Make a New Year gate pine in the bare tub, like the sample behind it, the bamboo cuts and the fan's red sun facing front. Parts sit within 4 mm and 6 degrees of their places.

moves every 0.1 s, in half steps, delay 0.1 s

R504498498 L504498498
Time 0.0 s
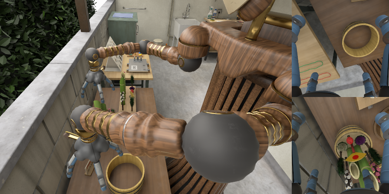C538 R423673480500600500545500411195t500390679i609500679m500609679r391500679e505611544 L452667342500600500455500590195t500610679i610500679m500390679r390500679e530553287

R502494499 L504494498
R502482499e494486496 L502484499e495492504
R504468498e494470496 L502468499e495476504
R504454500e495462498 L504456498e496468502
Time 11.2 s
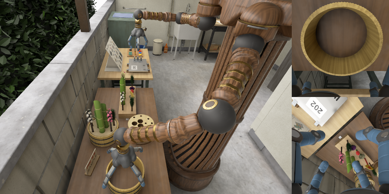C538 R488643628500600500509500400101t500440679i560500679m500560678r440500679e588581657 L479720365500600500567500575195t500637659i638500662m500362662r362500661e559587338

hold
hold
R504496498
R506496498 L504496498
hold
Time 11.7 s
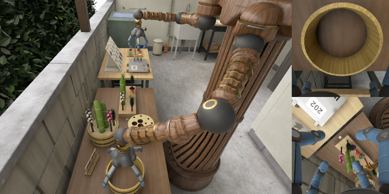C538 R488643628500600500509500400101t500440679i560500679m500560678r440500679e588581657 L479720365500600500566500575195t500637659i638500662m500362662r362500661e559587338

hold
L502500500
R502498498
Rt500505500i495500500m500495500r505500500 L502508500t500493506i494500503m500506503r506500503
Rt500511500i489500500m500490500r511500500 L504522500
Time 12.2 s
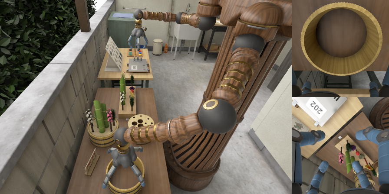C538 R488643628500600500509500400101t500440679i560500679m500560678r440500679e588581657 L479719365500600500566500575195t500637659i638500662m500362662r362500661e559587338

Rt500512500i488500500m500489500r512500500 L504534500i494500503m500506503r506500503
Rt500512500i488500500m500489500r512500500 L504540500t500497503i495500503m500505503r506500503
Rt500512500i488500500m500489500r512500500 L506542502t500497503i495500503m500505503r505500503
Rt500512500i488500500m500489500r512500500 L504538502t500496503i495500503m500505503r505500503e487526518
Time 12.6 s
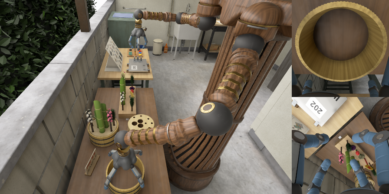C538 R488643628500600500509500400078t500452679i549500679m500550678r451500679e588581657 L479726365500600500566500575195t500630665i632500665m500368665r368500665e558592340

Rt500512500i488500500m500489500r512500500 L504528502t500495504r505500504
Rt500510500i488500500m500489500r512500500 Lt500495503i495500503m500505503r506500504
Rt500505500i495500500m500490500r505500500 Lt500496503i494500504m500506504r506500504
Rt500503500i495500500m500496500r505500500 Lt500496503m500506504r506500504
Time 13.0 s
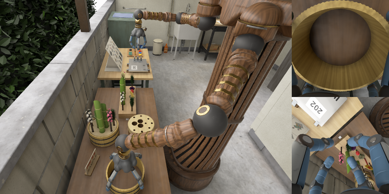C538 R488643628500600500509500400051t500467679i536500679m500537679r464500679e588581657 L480733366500600500566500575195t500625669i627500668m500373668r374500669e557596342

Ri499500500r501500500 Li495500504m500505504r505500504
Rt500504499i494500498m500496498r506500498 L502500500t500497503i501500500m500499500r500500499
Rt500501500i498500500m500498500r502500500 Lt500501499i499500501m500501501r502500501
Rt500503499i495500498m500495499r505500498 Lt500497501i491500504m500509504r510500504
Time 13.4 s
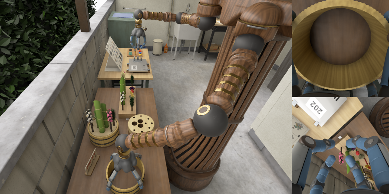C538 R488643628500600500509500400043t500470679i531500679m500532678r469500679e588581657 L480732366500600500566500575195t500622672i624500670m500376670r377500671e557596341

Rt500499501i501500501m500500501r499500501 Lt500492502i483500507m500517507r517500507
Lt500488504i478500508m500522508r522499508
Lt500489504i480499508m500519507r520499508
Rt500499500
L502490498
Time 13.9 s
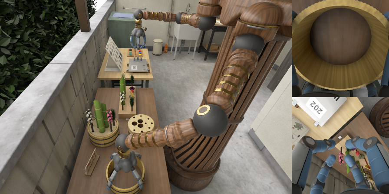C538 R488643628500600500509500400040t500470679i530500679m500530679r470500679e588581657 L480732366500600500566500575195t500620672i621501671m500380672r380501672e557596342

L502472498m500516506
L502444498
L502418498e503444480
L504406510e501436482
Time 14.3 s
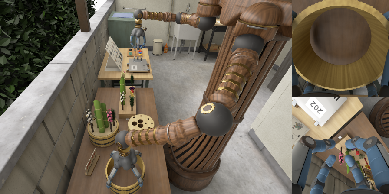C538 R488643627500600500509500400041t500470679i530500679m500530679r470500679e588581657 L480724366499600500566500575195t500619672i621501671m500380672r380501672e559592339

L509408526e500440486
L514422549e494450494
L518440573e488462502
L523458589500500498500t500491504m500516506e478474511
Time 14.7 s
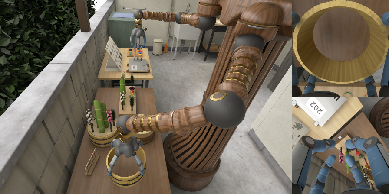C538 R489643628500600500509500400041t500470679i530500679m500530679r470500679e589581657 L482705374499600500566501575195t500614674i611500676m500389675r390500676e560577335

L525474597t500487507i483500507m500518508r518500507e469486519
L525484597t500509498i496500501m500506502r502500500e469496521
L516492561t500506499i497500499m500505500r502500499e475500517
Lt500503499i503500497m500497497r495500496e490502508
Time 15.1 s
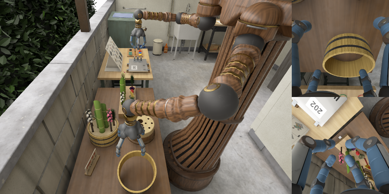C538 R488643628500600500509500400041t500470679i530500679m500530679r470500679e588581657 L486700394500600500566501575186t500610678i597500681m500404681r404500681e555573338

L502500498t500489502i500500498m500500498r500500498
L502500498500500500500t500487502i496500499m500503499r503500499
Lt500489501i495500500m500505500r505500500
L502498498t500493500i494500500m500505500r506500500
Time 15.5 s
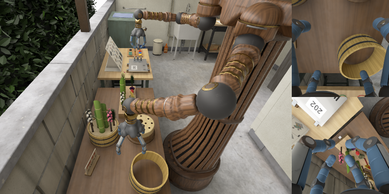C538 R488643627500600500509500400041t500470679i530500679m500530679r470500679e588581657 L486700395500600499566501575177t500602679i596500679m500405679r404500679e554572339

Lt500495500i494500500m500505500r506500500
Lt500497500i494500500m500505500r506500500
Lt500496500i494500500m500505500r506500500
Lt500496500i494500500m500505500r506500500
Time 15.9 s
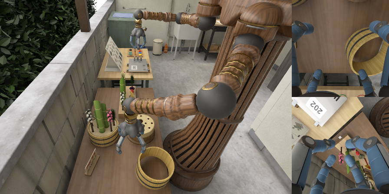C538 R488643628500600500509500400041t500470679i530500679m500530679r470500679e588581657 L486700395500600499566501575165t500596679i589500679m500410679r411500679e554572339

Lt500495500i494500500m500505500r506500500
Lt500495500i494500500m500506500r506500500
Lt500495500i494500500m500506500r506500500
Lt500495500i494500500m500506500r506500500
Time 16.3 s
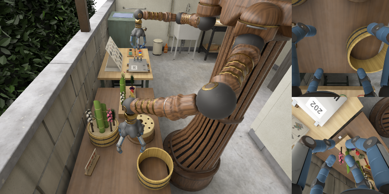C538 R488643628500600500509500400041t500470679i530500679m500530679r470500679e588581657 L486700395500600499566501575155t500590679i583500678m500416679r417500678e554572339

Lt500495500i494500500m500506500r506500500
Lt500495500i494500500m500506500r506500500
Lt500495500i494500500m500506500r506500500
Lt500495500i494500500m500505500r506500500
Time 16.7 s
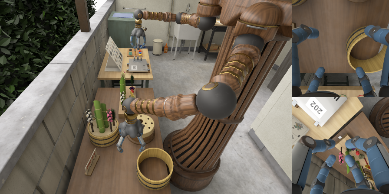C538 R488643628500600500509500400041t500470679i530500679m500530679r470500679e588581657 L486700395500600499566501575140t500583679i576500678m500423679r424500678e554572339

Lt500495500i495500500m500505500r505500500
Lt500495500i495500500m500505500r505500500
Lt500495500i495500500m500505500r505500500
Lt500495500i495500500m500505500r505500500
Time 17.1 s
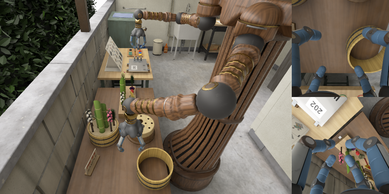C538 R488643628500600500509500400041t500470679i530500679m500530679r470500679e588581657 L486700395500600499566501575127t500577679i569500678m500430679r431500678e554572339

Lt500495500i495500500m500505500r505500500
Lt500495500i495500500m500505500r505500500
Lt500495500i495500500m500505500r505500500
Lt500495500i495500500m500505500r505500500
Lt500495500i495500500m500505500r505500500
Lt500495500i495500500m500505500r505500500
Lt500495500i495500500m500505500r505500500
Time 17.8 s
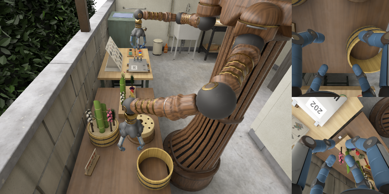C538 R488643628500600500509500400041t500470679i530500679m500530679r470500679e588581657 L486700395500600499566501575110t500567679i561500679m500438679r439500679e554572339

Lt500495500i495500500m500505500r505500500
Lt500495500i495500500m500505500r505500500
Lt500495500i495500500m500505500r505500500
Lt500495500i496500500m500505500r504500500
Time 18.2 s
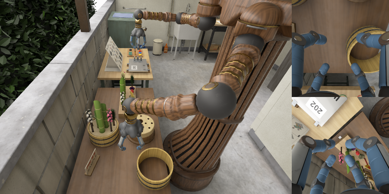C538 R488643628500600500509500400041t500470679i530500679m500530679r470500679e588581657 L486700395500600499566501575100t500562679i556500679m500443679r444500679e554572339

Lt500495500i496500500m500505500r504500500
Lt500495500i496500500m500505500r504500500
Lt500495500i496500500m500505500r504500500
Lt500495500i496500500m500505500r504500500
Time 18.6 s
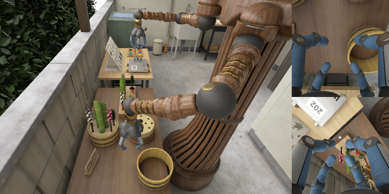C538 R488643628500600500509500400041t500470679i530500679m500530679r470500679e588581657 L486700395500600499566501575088t500556679i551500679m500448679r449500679e554572339

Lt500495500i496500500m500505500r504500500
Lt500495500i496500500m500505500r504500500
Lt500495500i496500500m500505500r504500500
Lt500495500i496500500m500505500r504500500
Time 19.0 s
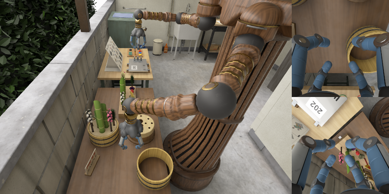C538 R488643628500600500509500400041t500470679i530500679m500530679r470500679e588581657 L486700395500600499566501575075t500549679i546500678m500455679r454500678e554572339

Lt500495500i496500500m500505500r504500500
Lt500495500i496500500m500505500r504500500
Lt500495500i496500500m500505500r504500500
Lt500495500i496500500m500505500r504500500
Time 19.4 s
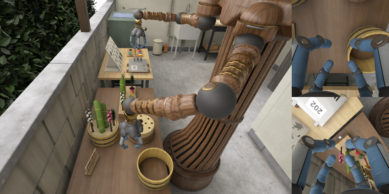C538 R488643628500600500509500400041t500470679i530500679m500530679r470500679e588581657 L486700395500600499566501575063t500543679i541500678m500461679r459500678e554572339

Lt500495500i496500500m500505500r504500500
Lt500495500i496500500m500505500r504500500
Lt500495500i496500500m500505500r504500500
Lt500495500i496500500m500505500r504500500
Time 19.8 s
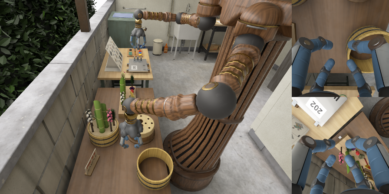C538 R488643628500600500509500400041t500470679i530500679m500530679r470500679e588581657 L486700395500600499566501575051t500537679i537500679m500466679r463500679e554572339

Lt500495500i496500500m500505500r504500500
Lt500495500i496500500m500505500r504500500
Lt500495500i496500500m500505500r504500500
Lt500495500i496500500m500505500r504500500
